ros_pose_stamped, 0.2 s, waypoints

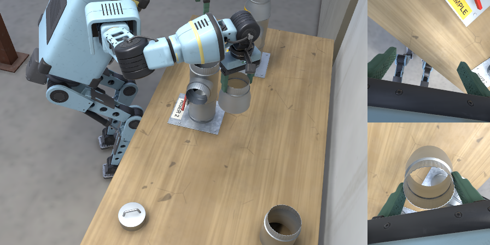R 422 -576 307, 1 -1 -100, -98 -20 -1, 79. L 457 -42 236, 0 0 -100, 0 -100 0, 110. Base. Camera 48 -1400 1160, 16 63 -76, 97 -23 1
right_pose: {position: {x: 0.4221, y: -0.5760, z: 0.3071}, orientation: {x: -0.774, y: 0.633, z: -0.006, w: 0.000}}
right_gripper: {position: 0.0792}
left_pose: {position: {x: 0.4570, y: -0.0423, z: 0.2362}, orientation: {x: -1.000, y: 0.000, z: 0.000, w: 0.000}}
left_gripper: {position: 0.1100}
base: {forward: 0.0000, left: 0.0000, turn_left: 0.000}

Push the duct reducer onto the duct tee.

right_pose: {position: {x: 0.4074, y: -0.5190, z: 0.3857}, orientation: {x: -0.711, y: 0.703, z: -0.004, w: -0.003}}
right_gripper: {position: 0.0646}
left_pose: {position: {x: 0.4567, y: -0.0422, z: 0.2359}, orientation: {x: -1.000, y: 0.000, z: 0.000, w: 0.000}}
base: {forward: -0.0004, left: -0.0002, turn_left: 0.000}
